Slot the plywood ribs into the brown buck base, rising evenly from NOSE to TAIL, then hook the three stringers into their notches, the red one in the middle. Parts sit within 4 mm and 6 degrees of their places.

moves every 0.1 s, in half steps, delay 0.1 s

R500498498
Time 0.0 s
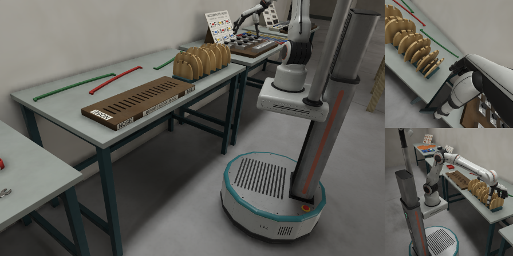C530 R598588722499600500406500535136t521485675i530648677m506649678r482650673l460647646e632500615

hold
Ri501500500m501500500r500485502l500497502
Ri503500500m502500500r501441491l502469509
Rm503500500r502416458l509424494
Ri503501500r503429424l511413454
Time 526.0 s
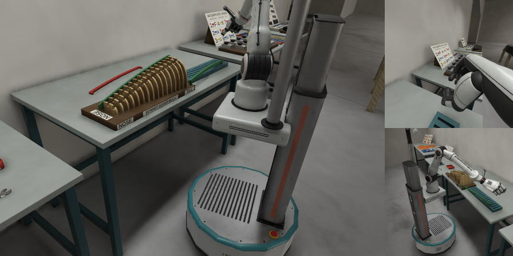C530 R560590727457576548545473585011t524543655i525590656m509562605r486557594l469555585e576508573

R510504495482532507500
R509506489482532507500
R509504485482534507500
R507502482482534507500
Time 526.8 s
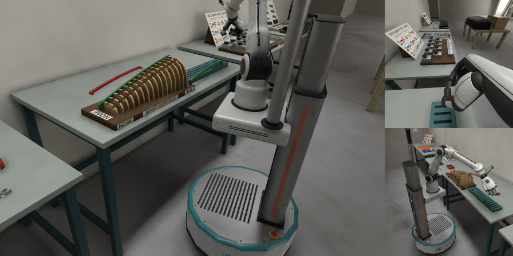C530 R565593719470584545584501554011t524543655i525590656m509562605r486557594l469555585e570508572

R498500462484532505500
R496498460484530503500
R494498456484530503500
R490496457484528501500
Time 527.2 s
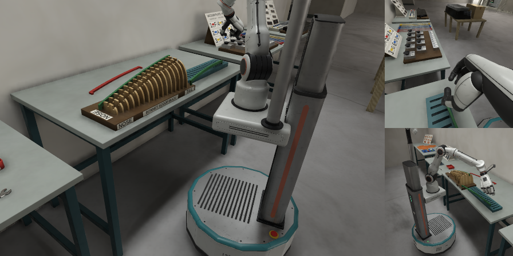C530 R565594709478588542595510528011t524543655i525590656m509562605r486557594l469555585e567508571

R489496453484526499500
R487496453484524499500
R487494453484522497500
R483494453484520495500
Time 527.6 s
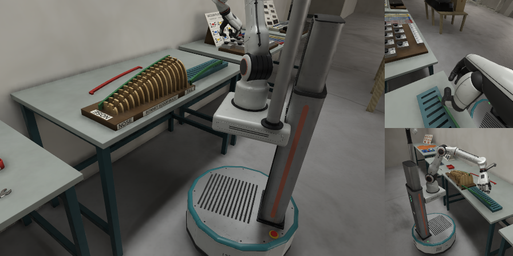C530 R563593700486592536599511510011t524543655i525590656m509562605r486557594l469555585e565508571

R481492453484518497500
R479492453484518497500
R479490453486516495500
R477492453486516497500
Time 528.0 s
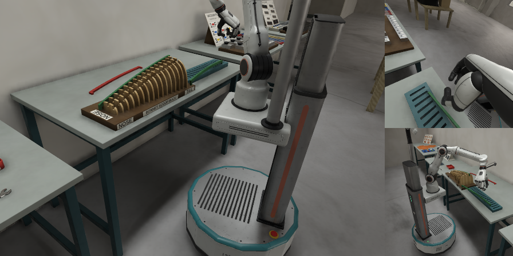C530 R560592689494596527600508494011t524543655i525590656m509562605r486557594l469555585e562508571

R477490455486516497500
R475490455486514497500
R474490457488514497500
R472490458488514499500
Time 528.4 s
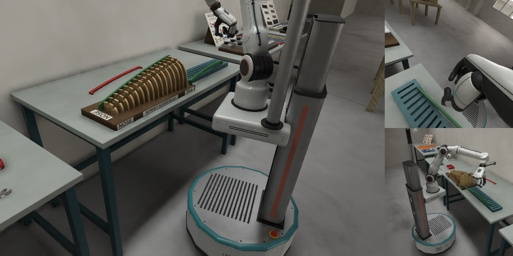C530 R555589678499598519598505482011t524543655i525590656m509562605r486557594l469555585e559509572

R472490458488514499500
R472490460488514499500
R470492462490512501500
R472492465492512500500
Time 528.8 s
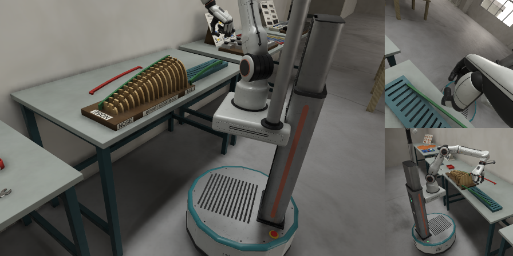C530 R549587668502599511596502471011t524543655i525590656m509562605r486557594l469555585e556510572

R472490465492512500500
R472492469492510500500
R472492469492510502500
R474494471494510502500
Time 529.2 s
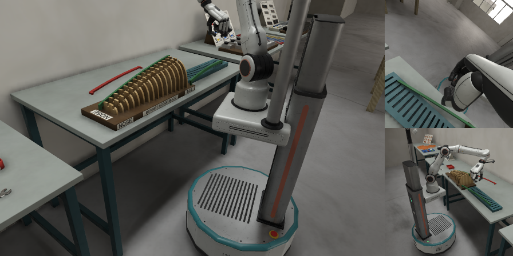C530 R542585661502600506593500463011t524543655i525590656m509562605r486557594l469555585e554511572

R477494475494508502500
R479494477494508502500
R479494479496508502500
R481496479496506502500
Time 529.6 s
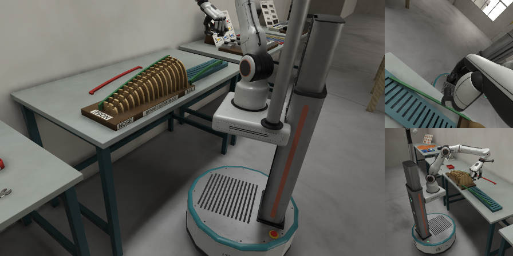C530 R537584655501600502590500456011t524543655i525590656m509562605r486557594l469555585e552511572

R483496481496506502500
R485496485496506500500
R489496487496504500500
R491498488498504502500
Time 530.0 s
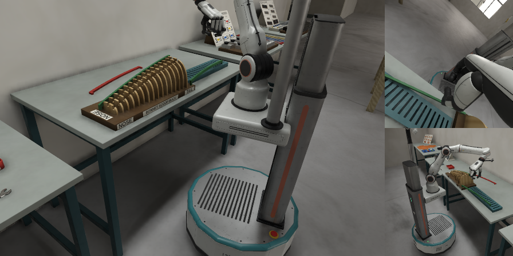C530 R533583651500600499588499452011t524543655i525590656m509562605r486557594l469555585e551512573

R491496490
R494496492
hold
hold
